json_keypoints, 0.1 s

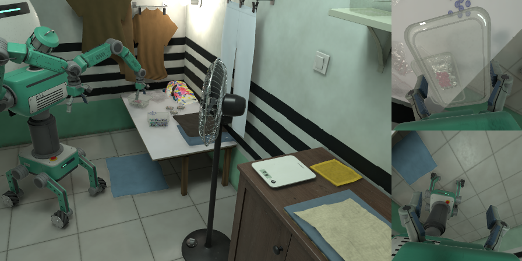R 393 -80 439, 0 0 -100, 0 -100 0, 116. L 204 843 106, 0 0 -100, 2 -100 0, 112. Base. Camera 1577 -1317 1232, -32 81 -49, 92 40 5
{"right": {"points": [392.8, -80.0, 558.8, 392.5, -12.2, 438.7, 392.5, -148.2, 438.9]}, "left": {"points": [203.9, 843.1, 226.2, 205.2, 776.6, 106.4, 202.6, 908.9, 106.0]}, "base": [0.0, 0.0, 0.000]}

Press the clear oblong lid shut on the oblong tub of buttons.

{"right": {"points": [393.1, -80.3, 558.9, 392.7, -12.4, 438.9, 392.7, -148.4, 439.0]}, "left": {"points": [181.1, 866.5, 222.3, 182.7, 805.2, 102.1, 179.0, 928.3, 102.4]}, "base": [-0.1, 0.0, 0.000]}
